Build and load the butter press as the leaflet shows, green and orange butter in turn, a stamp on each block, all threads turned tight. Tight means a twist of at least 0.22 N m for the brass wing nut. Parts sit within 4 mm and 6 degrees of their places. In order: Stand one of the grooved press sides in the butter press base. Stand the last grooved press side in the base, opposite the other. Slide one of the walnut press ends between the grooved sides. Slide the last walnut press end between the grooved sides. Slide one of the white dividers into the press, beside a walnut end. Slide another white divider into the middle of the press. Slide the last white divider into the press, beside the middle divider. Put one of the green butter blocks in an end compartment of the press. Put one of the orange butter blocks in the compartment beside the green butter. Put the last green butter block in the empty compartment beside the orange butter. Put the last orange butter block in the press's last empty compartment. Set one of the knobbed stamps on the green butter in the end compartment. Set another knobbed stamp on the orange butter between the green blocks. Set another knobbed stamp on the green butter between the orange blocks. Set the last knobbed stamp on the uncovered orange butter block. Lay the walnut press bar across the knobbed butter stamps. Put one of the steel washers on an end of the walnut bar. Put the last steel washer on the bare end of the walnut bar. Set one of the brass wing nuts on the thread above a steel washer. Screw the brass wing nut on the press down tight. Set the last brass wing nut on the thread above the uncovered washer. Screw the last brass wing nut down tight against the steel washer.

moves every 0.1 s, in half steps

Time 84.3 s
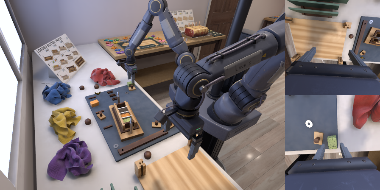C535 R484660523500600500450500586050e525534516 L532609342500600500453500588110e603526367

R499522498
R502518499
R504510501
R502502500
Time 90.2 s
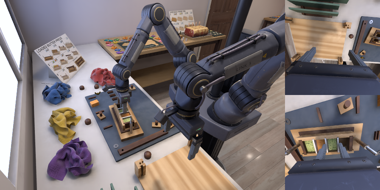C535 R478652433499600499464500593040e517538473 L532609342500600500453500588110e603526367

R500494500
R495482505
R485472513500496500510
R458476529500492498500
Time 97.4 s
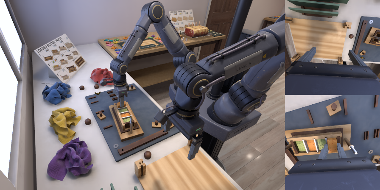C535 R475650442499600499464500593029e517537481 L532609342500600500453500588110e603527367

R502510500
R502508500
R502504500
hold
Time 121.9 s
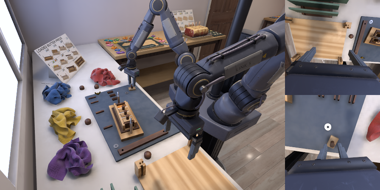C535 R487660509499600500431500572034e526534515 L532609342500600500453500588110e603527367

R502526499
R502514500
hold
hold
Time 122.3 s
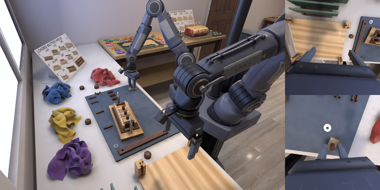C535 R486664509499600500431500572034e523536514 L532609342500600500453500588110e603527367

R502498500500500500466
hold
hold
hold
hold
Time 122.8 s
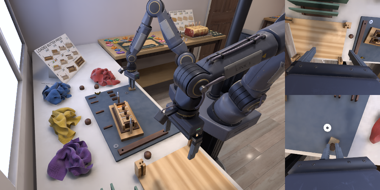C535 R487664509500600500431500572016e523536514 L532609342500600500453500588110e603527367

hold
R502496499
R503478497
R500456490500498500500
R496438466
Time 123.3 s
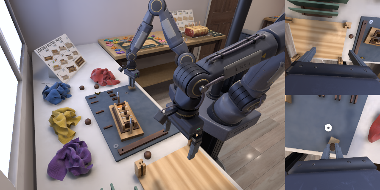C535 R486659508500600500431500572016e526533514 L532609342500600500453500588110e603527367

R490430440498496500500
R486432419498494500500
R486440410498496500500
R485448406498496500500
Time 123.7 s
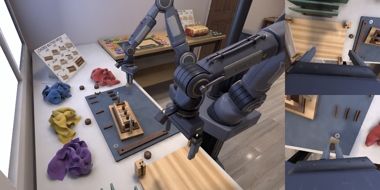C535 R484645492500600499428501570016e533529511 L532609342500600500453500588110e603527367

R483452406498496500500
R484454402496496499500
R486454404496494499500
R485456406498494500500
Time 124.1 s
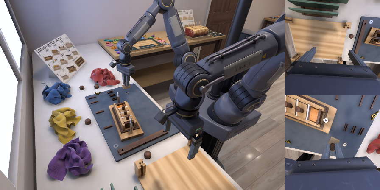C535 R480635471500600497426502567016e532528506 L532609342500600500453500588110e603527367

R484460402498496500500
R483478399498496500500e460514462
R485504406498496500500
R488544427498496500500
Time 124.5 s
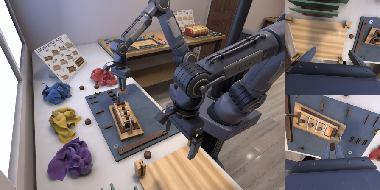C535 R476631449501600496424503565016e524531497 L532609342500600500453500588110e603526367

R493574453498496501500
R497572479498496501500
R501552494
R502526500
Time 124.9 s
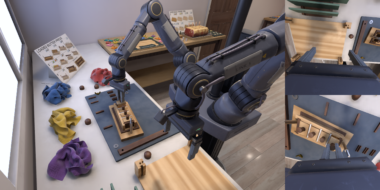C535 R475645442501600495422504563016e515537490 L532609342500600500453500588110e603526367

hold
hold
R501498502
hold
R502502500498498500500
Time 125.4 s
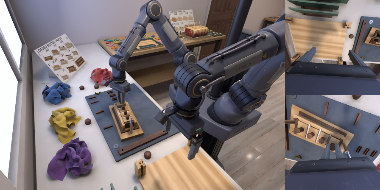C535 R475646442501600495422504563016e515537490 L532609342500600500453500588110e603526367

R502508500
R502510500
R500506502502498500500
R499504504
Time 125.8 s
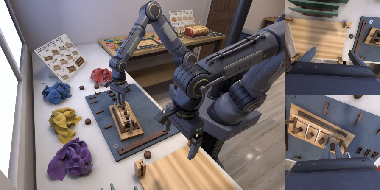C535 R474648442501600495421504562016e514538489 L532609342500600500453500588110e603526367

R502504500506500501500
R502506500507500504500
R502506500505500503500
R502508500
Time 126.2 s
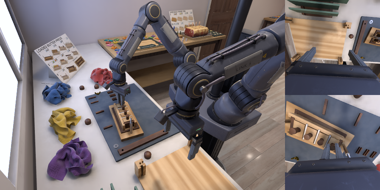C535 R474649442500600499421501562016e514538487 L532609342500600500453500588110e603526367

R502506500
hold
hold
R502500500500500500510 L509490490
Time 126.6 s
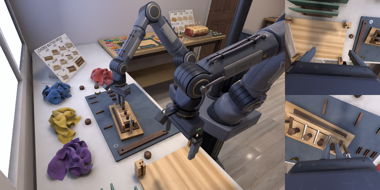C535 R475650442500600499421500562016e513539486 L532609342500600500453500588110e603526367

R502496500500500500508 L516482477
R502480500 L525488457
R505460497 L534498442
R521450482500506500500 L530508452
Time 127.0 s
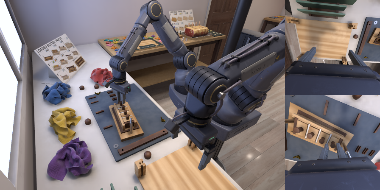C535 R475644442500600499422500562024e515537487 L538607332500600500452500588110e605526366

R539450464500512500520 L520512470
R558478446500516500500 L510510486
R569510434500516500500
R570528432500516500500
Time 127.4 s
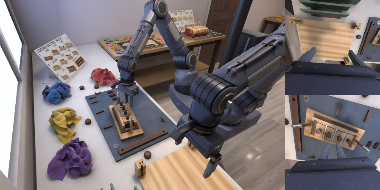C535 R488642429500600499429500571031e520534482 L539609329500600500453500588110e605527365

R571534433500516500500
R571536435500516500500
R571536435500516500500
R571536433500516500500
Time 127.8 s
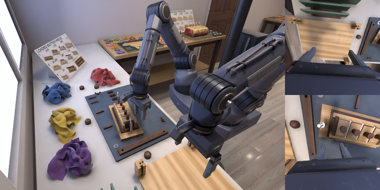C535 R503650414500600500439500579046e522535468 L539609329500600500453500588110e605527365

R569536434498516500500
R569538436498516500500
R561540443500516500500
R545534459500512500500
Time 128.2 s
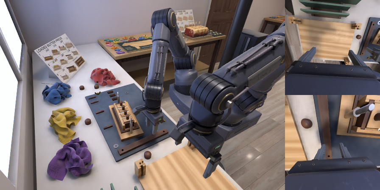C535 R517659400500600501449499586046e527540451 L539609329500600500453500588110e605527365

R528526476498508500500 L501498502
R512514491
R504504499
hold
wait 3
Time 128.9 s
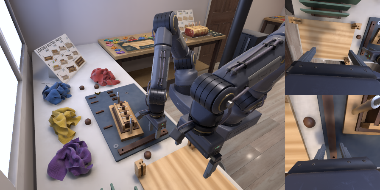C535 R520662398500600500451500587046e529542447 L539609329500600500453500588110e605527365

L499498504
hold
hold
hold
R501514502
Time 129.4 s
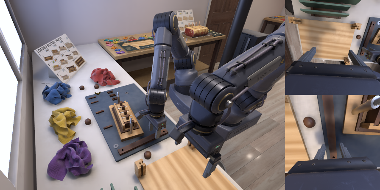C535 R520662398500600500451500587046e529542447 L539609329500600500453500588110e605527365

R502528500
R500530500 L501498502
R500524502500500500460
R501514502500500500460
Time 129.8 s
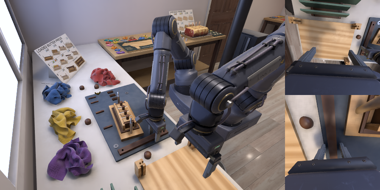C535 R520668398500600500451500587046e527546443 L539609329500600500453500588110e605527365

R501504502500500500460
R501498502
hold
hold
hold
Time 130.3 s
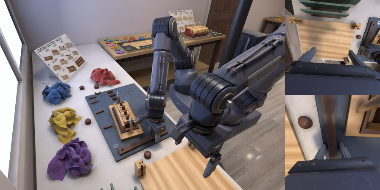C535 R520669398500600500451500587039e527546443 L539609329500600500453500588110e605527365

R501498502500500500460
hold
hold
R500496502
R500480502500494500500
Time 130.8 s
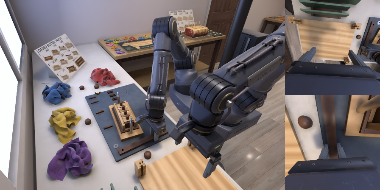C535 R520668398500600500451500587027e527546443 L539609329500600500453500588110e605527365

R500458502502486500500
R496432507501472502500
R491412512501458502500e496462561
R480406522503452503500e492464570
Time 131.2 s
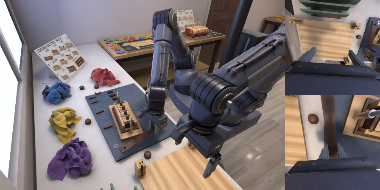C535 R519655399499600501434499575027e528539452 L539609329500600500453500588110e605527365

R468408531503452503500
R456422545503452503500
R448438555503452505500
R437456565501450504500
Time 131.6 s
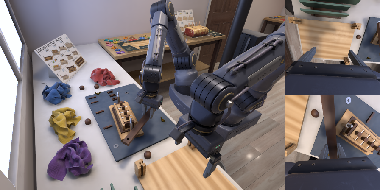C535 R510638408495600502411495546027e526533468 L539609329500600500453500588110e605527365

R432472570501450504500
R430480572501452504500
R430484572501452504500
R430486572501450504500
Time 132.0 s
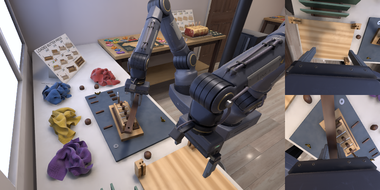C535 R494633423492600500401492510027e524531483 L539609329500600500453500588110e605527365

R428488571501450504500 L501498502
R432496568499452504500
R438506563499456504500
R456514547499466504500
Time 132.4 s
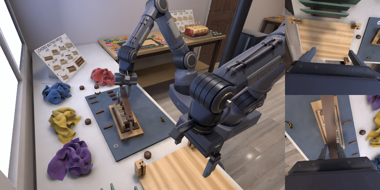C535 R479632438490599497404489474027e522532495 L539609329500600500453500588110e605527365

R475520527499476504500
R491514510500488502500
hold
hold
hold
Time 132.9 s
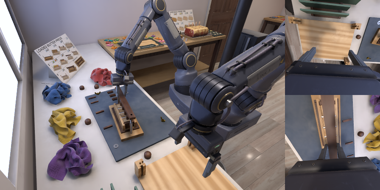C535 R475635441489599495408488464027e520533497 L539609329500600500453500588110e605527365

R501502502
R501506502
R501508502
R501506502
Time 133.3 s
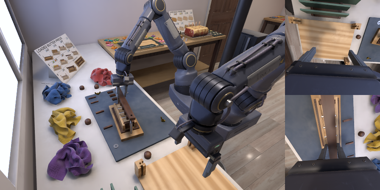C535 R475637441489599495407488464027e520534496 L539609329500600500453500588110e605527365

R500504502
R498502500
R498502500
R500502500502500492500
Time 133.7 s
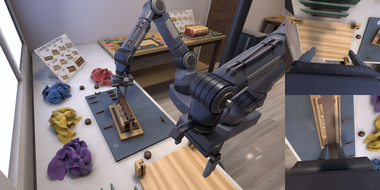C535 R475638441489599495407488464027e519534496 L539609329500600500453500588110e605527365

R502502500505500487500
R502504500506500485500
R502506500505500487500
R504508501
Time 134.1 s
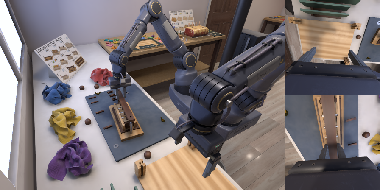C535 R475639441499600500407499464027e515537494 L539609329500600500453500588110e605527365

R501508502
R501510502
R502510500
R502510500
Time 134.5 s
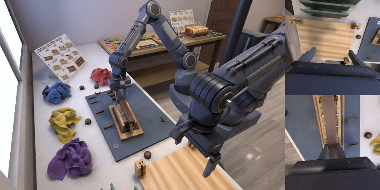C535 R475641441500600500407500464027e514538493 L539609329500600500453500588110e605527365

R501510502
R501510502
R502510500
R502510500
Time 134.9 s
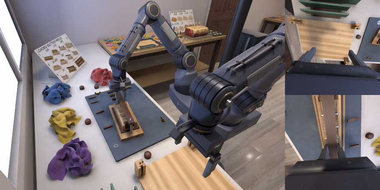C535 R475644441500600500407500464027e513539493 L539609329500600500453500588110e605527365

R502510500
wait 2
R501502502500500500510
R501502502500500500509
hold
